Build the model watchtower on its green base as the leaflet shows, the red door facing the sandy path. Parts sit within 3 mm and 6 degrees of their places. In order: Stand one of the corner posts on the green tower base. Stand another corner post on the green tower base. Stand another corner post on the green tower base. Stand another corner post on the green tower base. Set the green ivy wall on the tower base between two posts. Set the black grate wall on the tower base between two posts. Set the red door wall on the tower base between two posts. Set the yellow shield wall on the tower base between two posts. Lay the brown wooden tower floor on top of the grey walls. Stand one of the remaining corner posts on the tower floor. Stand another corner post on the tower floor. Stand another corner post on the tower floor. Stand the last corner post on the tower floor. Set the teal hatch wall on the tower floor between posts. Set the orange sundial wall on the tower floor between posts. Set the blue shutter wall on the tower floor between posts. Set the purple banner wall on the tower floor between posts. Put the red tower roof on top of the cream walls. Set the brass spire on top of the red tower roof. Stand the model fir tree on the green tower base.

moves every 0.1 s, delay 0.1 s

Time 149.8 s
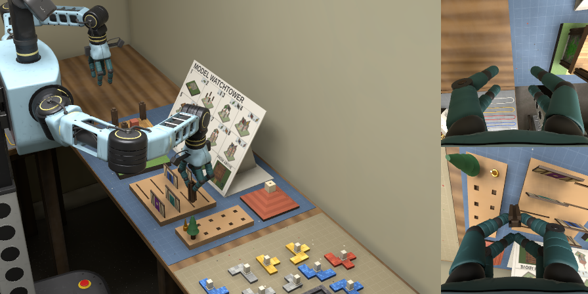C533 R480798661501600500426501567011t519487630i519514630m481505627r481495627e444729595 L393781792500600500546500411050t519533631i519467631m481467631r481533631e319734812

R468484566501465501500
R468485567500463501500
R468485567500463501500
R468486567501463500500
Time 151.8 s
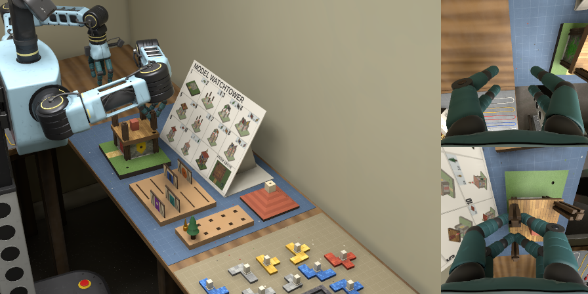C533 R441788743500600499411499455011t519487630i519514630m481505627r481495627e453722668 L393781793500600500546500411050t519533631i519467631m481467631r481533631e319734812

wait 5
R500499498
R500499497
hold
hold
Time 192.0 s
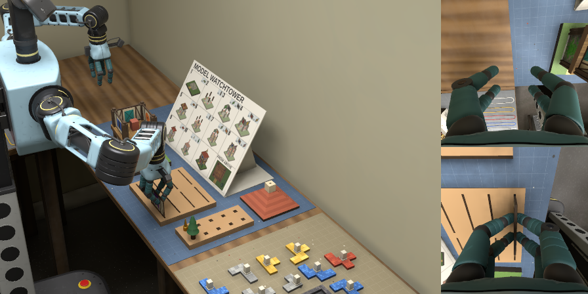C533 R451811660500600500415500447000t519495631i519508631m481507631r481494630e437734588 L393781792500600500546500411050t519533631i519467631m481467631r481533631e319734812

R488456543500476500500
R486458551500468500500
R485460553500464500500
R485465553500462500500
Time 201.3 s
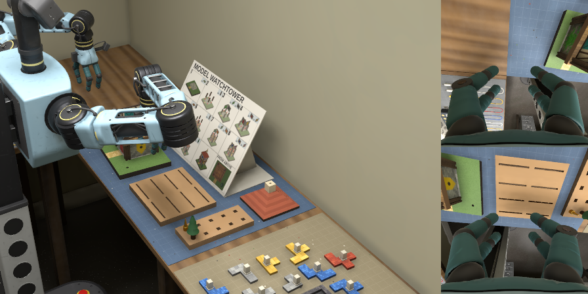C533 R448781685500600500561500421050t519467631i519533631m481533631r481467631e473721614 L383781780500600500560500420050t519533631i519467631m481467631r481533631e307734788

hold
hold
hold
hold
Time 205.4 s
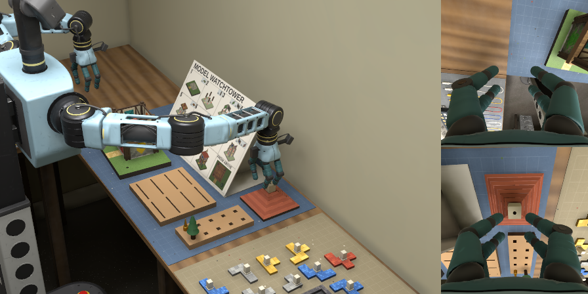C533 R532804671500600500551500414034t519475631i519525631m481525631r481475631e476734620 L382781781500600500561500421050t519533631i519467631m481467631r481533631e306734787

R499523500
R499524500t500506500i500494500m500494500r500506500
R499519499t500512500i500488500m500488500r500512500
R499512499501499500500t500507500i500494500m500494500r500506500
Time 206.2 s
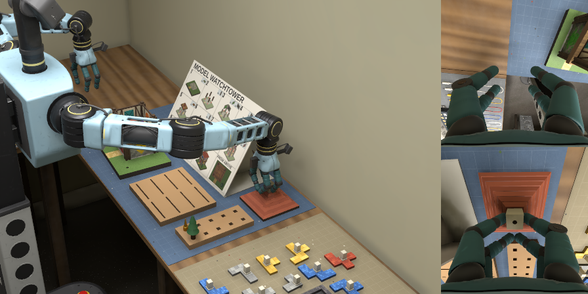C533 R531812671500600500552500415018t519484630i519518631m481505626r481494626e476738622 L382781781500600500561500421050t519533631i519467631m481467631r481533631e306734786

Rt500528485i500458472m500473481r500527481
Rt500529483i500456469m500471478r500529478
R499497499t500531482i500455467m500470476r500530476
R498488499
R497476497t500530483i500456468m500470477r500530477
R490460491
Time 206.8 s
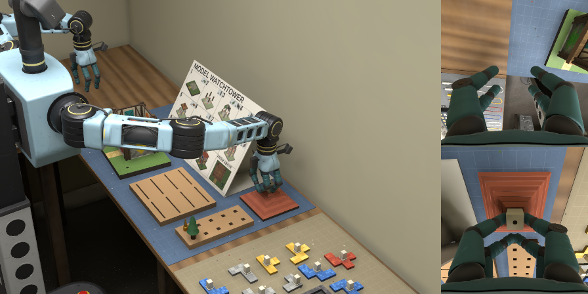C533 R531812671500600500552500414017t519484630i519517630m481504626r481495626e476737621 L382781781500600500561500421050t519533631i519467631m481467631r481533631e306734787

R481448484
R470442478e488475457
R461443476500501500500t500529484i500457469m500471478r500529478
R451448478
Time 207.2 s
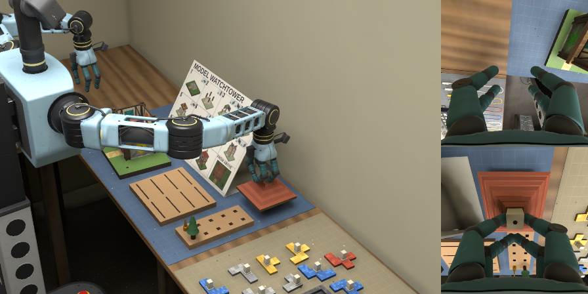C533 R528799668501600500552500414017t519484630i519517630m481504626r481495626e474732613 L382781781500600500561500421050t519533631i519467631m481467631r481533631e306734786

R443453484
R437459493500501501500t499528485i500457470m500472479r500528479
R434465503
R433471514
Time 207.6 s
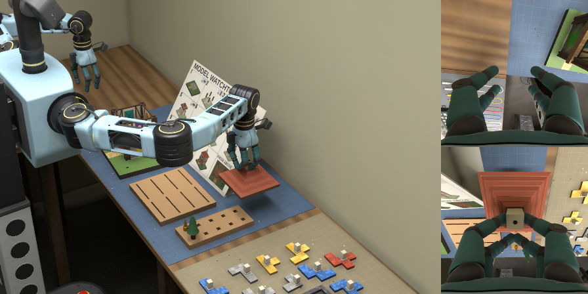C533 R512784662501600501551500414017t519484630i519517630m481504626r481495626e469728599 L382781781500600500561500421050t519533631i519467631m481467631r481533631e306734787

R433476523499501501500
R434481532
R436484538500502501500e508487517
R439487543
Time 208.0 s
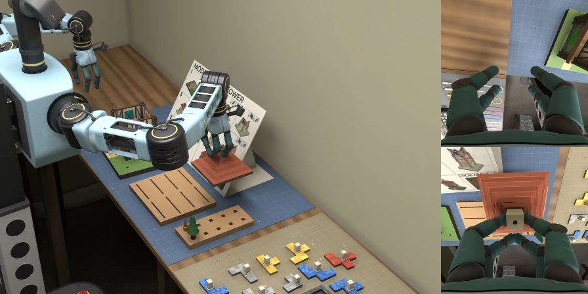C533 R493776668501600500550499414017t518484630i519517630m481504626r481495626e467726595 L382781781500600500561500421050t519533631i519467631m481467631r481533631e306734787

R441489547
R443490550500501501500
R445492553500501501500
R446493555e513480559
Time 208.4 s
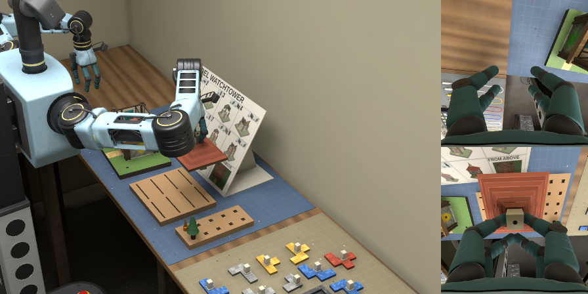C533 R475773681501600500549499413017t518484630i519517630m481504626r481495626e471722604 L382781781500600500561500421050t519533631i519467631m481467631r481533631e306734787

R447494556500501501500
R448493557501502501500
R449493557
R450493558
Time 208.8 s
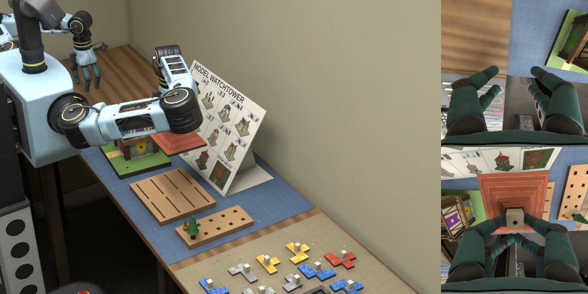C533 R459771697501600499548499412017t518484630i519517630m481504626r481495626e474716623 L382781781500600500561500421050t519533631i519467631m481467631r481533631e306734787

R451494559
R451494559
R450494559501501501500
R450493558e474492568
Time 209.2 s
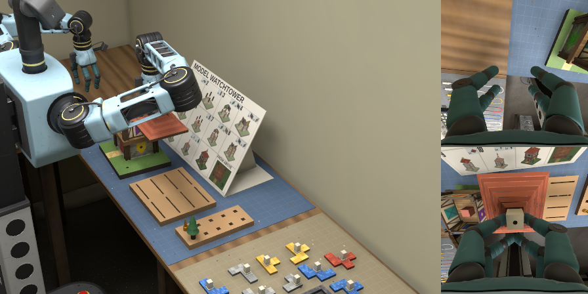C533 R445769715501600500547499412017t518484630i519517630m481504626r481495626e472712644 L382781781500600500561500421050t519533631i519467631m481467631r481533631e306734787

R450493557e469493565
R453494553
R457496546
R467500534
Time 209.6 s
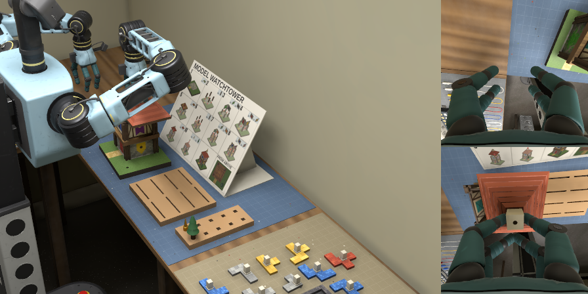C533 R430767732500600499546499411017t518484630i519517630m481504626r481495626e463710663 L382782781500600500561500421050t519533631i519467631m481467631r481533631e306734787

R478504521
R487505511
R494504505
Rt501527486i499457470
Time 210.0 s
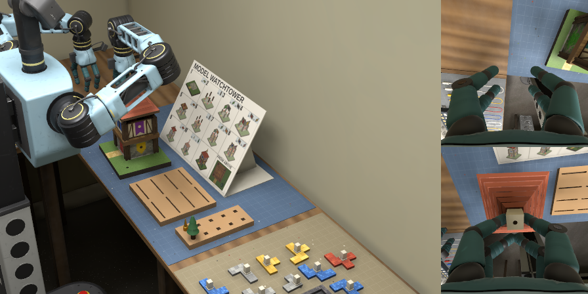C533 R422768741500600500546500411017t518484630i519517630m481504626r481495626e457711673 L382782781500600500561500421050t519533631i519467631m481467631r481533631e306734787

hold
hold
Ri499457470
R499499498i499457469
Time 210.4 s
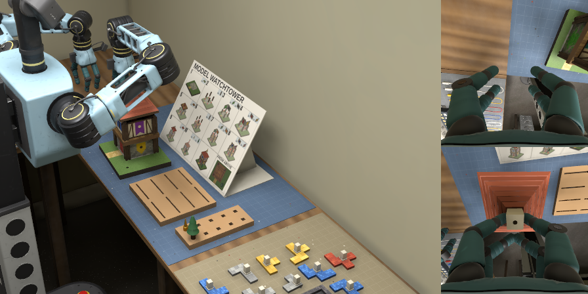C533 R421769742500600500546500411017t519484630i519517630m481504626r481495626e456711673 L382781781500600500561500421050t519533631i519467631m481467631r481533631e306734787

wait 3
R500499498
R500499497
hold
hold
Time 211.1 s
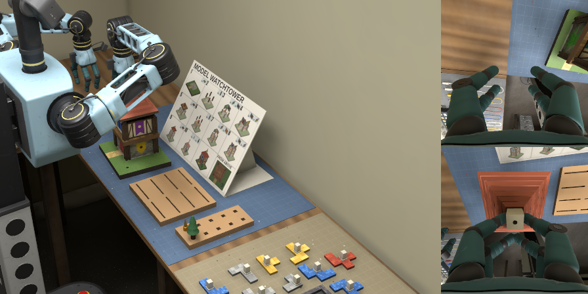C533 R421769742500600500546500411017t519484630i519517630m481504626r481495626e457711673 L382782781500600500561500421050t519533631i519467631m481467631r481533631e306734787

R500499498
hold
R500499499500500499500
hold
R500501499
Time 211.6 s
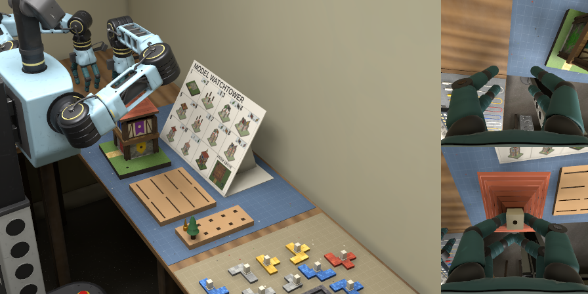C533 R421769741500600500546500411017t519484630i519517630m481504626r481495626e457711673 L382782781500600500561500421050t519533631i519467631m481467631r481533631e306734787

R500504499499500499500
R501507499498500499500
R501508499
R500508499
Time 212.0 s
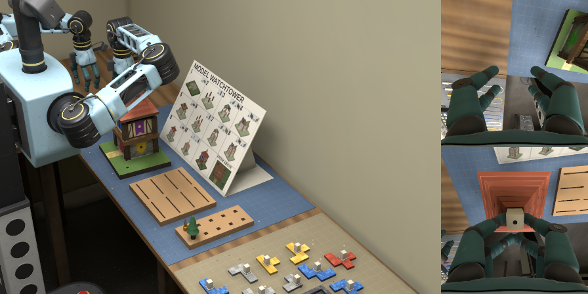C533 R422770742501600499546499411017t519484630i519517630m481504626r481495626e456711674 L382781781500600500561500421050t519533631i519467631m481467631r481533631e306734787

R500508499
R499507498
hold
R500502498
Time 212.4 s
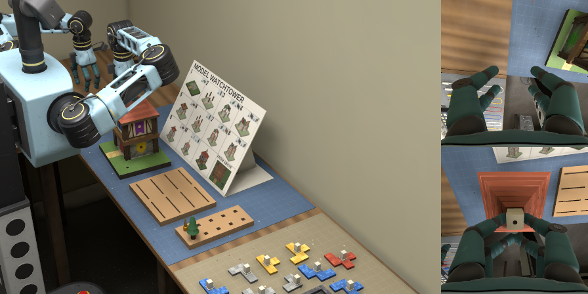C533 R422773742501600498546498411017t519484630i519517630m481504626r481495626e456713674 L382781781500600500561500421050t519533631i519467631m481467631r481533631e306734787

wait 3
Rt500521491i499465479m500478486r500522486
R500499499t500507498i500487495m500492496r500508496
Rt500499500i500501500m500501500r500499500
Rt500497500i500503500m500503500r500497500
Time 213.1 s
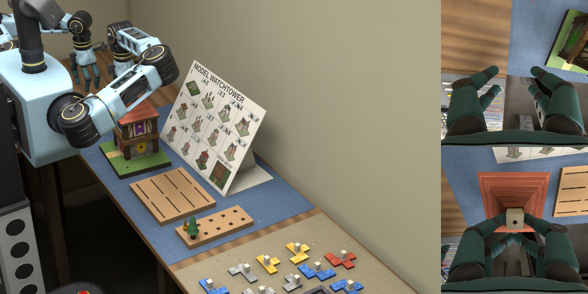C533 R422773742501600498546498411019t519483630i519518631m481505627r481494627e456713674 L382781781500600500561500421050t519533631i519467631m481467631r481533631e306734787

Rt500495500i500504500m500504500r500496500
R499499498t500493500i500506500m500512502r500489502
Rm500514503r500487503
Rt500498500i500502500m500512503r500488503
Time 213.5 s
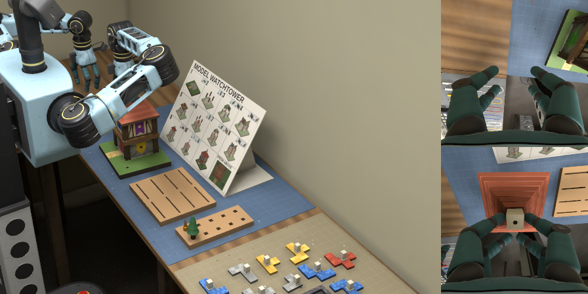C533 R422773742501600498546498411030t519477630i519523631m481513628r481487628e456713674 L382782781500600500561500421050t519533631i519467631m481467631r481533631e306734787

R500497498t500500501m500508502r500492502
R500488499m500505502r500495502
R500477498
R503472495
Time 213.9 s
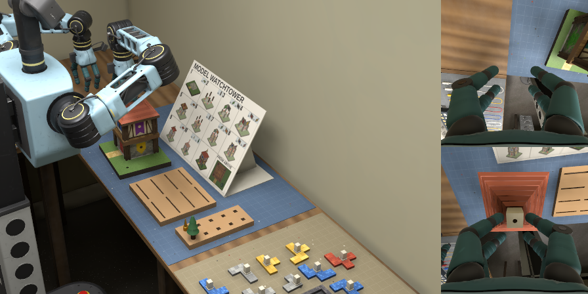C533 R422771742501600498546498411033t519476631i519525631m481523631r481477631e456712674 L382782781500600500561500421050t519533631i519467631m481467631r481533631e306734787

R507473490t500505500i500495500m500496500r500504500
R517482477500502500500
R527491463500504500500t500501500i500498500m500499500r500501500
R534501450500507500500t500505498i500492498m500492498r500508498
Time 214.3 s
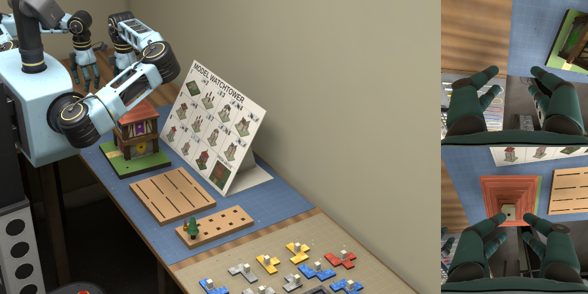C533 R424764738501600498546498411025t519480631i519521631m481521631r481479631e457709672 L382782781500600500561500421050t519533631i519467631m481467631r481533631e306734787

R537508442500509500500t500501500i500500501m500499500r500501500
R537514438500511500500t500505499i500494498m500493498r500506498
R536519436500513500500t500498501i500502501m500502501r500498501e526507435
R535522435500515500500e521509432
